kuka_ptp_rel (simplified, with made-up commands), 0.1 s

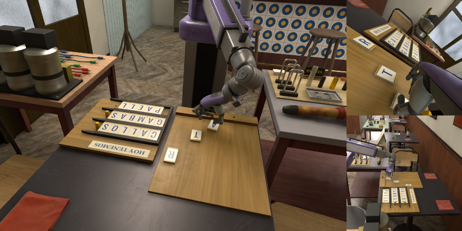R joints -25 69 75 -31 -90 127, 525 109 46, 1 0 -100, -11 -99 0, 22, tips 16 19 106, 16 76 106, 6 36 87, -9 32 79, -18 32 70. Torso joints 683. Base. Camera 1223 161 545, -80 -21 -57, -28 96 3

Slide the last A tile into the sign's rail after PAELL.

PTP_REL {A1 -0.85, A2 -0.58, A3 -0.9, A4 0.34, A5 0.12, A6 0.97}
GRIP(21.4)
